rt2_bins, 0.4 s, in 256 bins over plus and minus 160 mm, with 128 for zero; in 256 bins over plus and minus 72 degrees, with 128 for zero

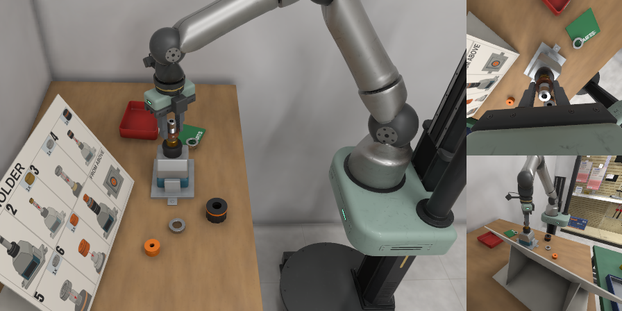R 579 -13 174, 0 0 -100, -78 -63 0, 35. Camera 528 818 868, -9 -73 -68, -100 6 7

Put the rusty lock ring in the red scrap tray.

0 138 106 166 128 128 128 255
